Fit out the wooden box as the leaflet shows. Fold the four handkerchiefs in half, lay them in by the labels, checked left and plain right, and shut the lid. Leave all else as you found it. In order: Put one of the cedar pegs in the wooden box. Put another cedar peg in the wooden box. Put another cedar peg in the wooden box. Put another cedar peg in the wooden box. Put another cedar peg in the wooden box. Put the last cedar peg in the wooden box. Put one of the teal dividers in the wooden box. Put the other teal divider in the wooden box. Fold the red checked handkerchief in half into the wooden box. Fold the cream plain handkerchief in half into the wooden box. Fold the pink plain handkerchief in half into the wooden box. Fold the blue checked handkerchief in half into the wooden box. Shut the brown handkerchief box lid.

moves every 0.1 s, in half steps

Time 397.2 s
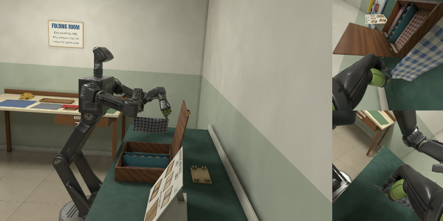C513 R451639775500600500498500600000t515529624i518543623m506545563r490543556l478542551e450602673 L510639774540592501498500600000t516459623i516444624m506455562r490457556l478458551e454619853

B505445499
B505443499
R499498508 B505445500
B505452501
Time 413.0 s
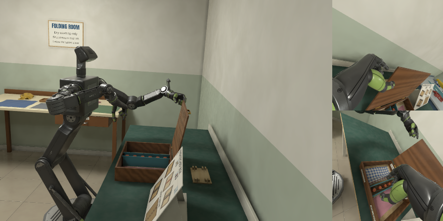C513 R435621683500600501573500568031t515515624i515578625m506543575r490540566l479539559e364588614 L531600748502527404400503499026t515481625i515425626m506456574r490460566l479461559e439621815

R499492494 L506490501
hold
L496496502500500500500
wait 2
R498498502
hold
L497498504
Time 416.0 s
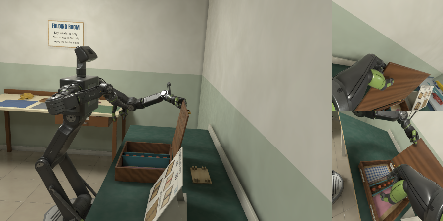C513 R435620682500600501574500567031t515515624i515578625m506543575r490540566l479539559e364587614 L531604733503526403400504498013t515472624i515433626m506456574r490460566l479461559e440623806

L470492502501502492500i500502499
L466492502501504492500i500503499
L464494502499504492500
L462494503499504492500i500503499e488518520
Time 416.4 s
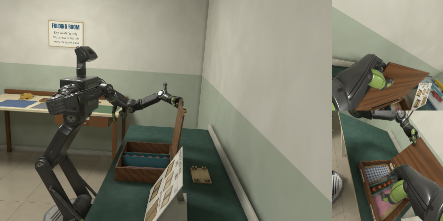C513 R435620683500600501574500567031t515515624i515578625m506543575r490540566l479539559e364587614 L525603733502526404400510500012t515472624i515433626m506456574r490460566l479461559e437627809

L464496502501504492500
L468496502501504492500i500503499
L474498501499504494500
L484498502
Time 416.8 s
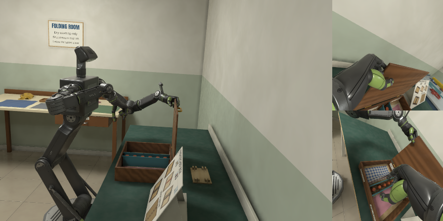C513 R435620683500600500574500567031t515515624i515578625m506543575r490540566l479539559e364588614 L519603733501527404401515503012t515472624i515435625m506456574r490460566l479461559e435631812

Li500502500
hold
hold
L482498504502502496500
L466498506501502492500i500501500
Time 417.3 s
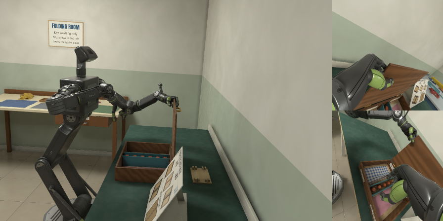C513 R435620683500600501574500567031t515515624i515578625m506543575r490540566l479539559e364588614 L517603733500527404401516504011t515472624i515435625m506456574r490460566l479461559e434631813

L454500506501504488500
L446502504500506486500i500501500
L438506501502506484500
L434510502502506484500
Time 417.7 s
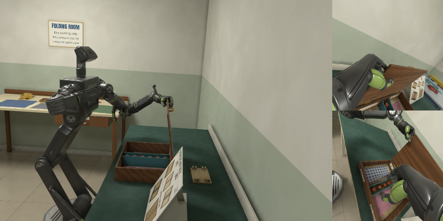C513 R435620683500600501574500567031t515515624i515578625m506543575r490540566l479539559e364588614 L506604733500528404404526507011t515472624i515435625m506456574r490460566l479461559e428638818

L432514500502508484500i500501500
L434518500502508484500i500499500
L436522500502508484500i500499500
L437524500502508484500
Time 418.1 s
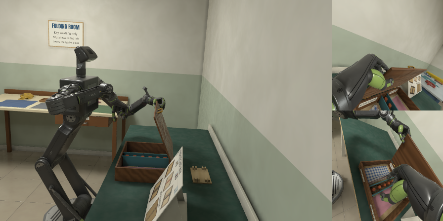C513 R435620683500600501574500567031t515515624i515578625m506543575r490540566l479539559e364588614 L492608733499530405408538513011t515472624i515435625m506456574r490460566l479461559e420644823

L438528501504508481500
L440530501504508481500
L442532501504506483500
L444534501504506483500
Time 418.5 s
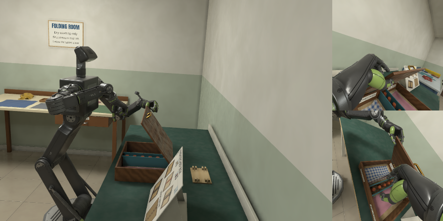C513 R435620683500600501574500567031t515515624i515578625m506543575r490540566l479539559e364588614 L479615732499533406415549519013t515473625i515435625m506456574r490460566l479461559e411649828

L446538501504506483500t501498500
L448540502504506483500t501497499
L450544502504506483500
L452546502504506483500t501496499
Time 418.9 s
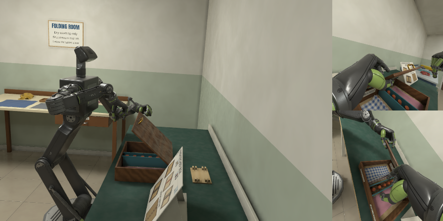C513 R435620683500600501574500567031t515515624i515578625m506543575r490540566l479539559e364588614 L468625732499537407422558524013t515473624i515435625m506456574r490460566l479461559e403652834

L456548501504506483500
L460548501504506483500
L464546500504506483500t501496500
L468546500504506483500
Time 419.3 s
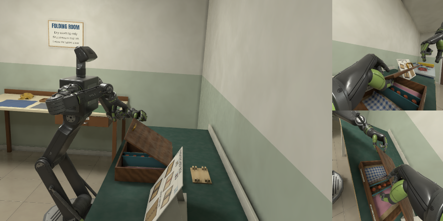C513 R435620683500600500574500567031t515515624i515578625m506543575r490540566l479539559e364588614 L460636732500540408431566529012t514472624i515435625m506456574r490460566l479461559e396653838

L472544501504504485500
L474540501505504487500
L480536500505504487500
L484530500505502489500t502497499
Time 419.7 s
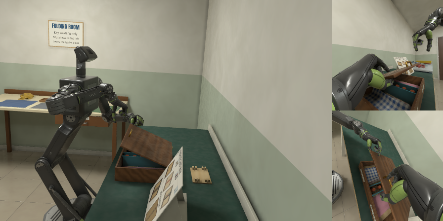C513 R435620683500600500574500567031t515515624i515578625m506543575r490540566l479539559e364588614 L455646732502543410439572533011t514471625i515435625m506456574r490460566l479461559e387657835

L488522501503502494500
L490514501502502496500
L496506500
Lt502498500
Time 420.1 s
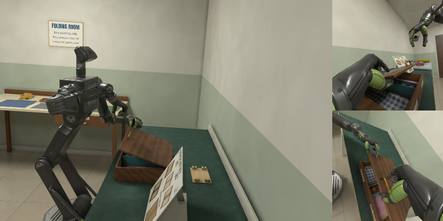C513 R435620683500600500574500567031t515515624i515578625m506543575r490540566l479539559e364588614 L453650732503544410442574534011t515471624i515435625m506456574r490460566l479461559e384659833

hold
L498496502
R500498502498502500500t500506500i500495500
R510504501498506504500
R522514501497510510500
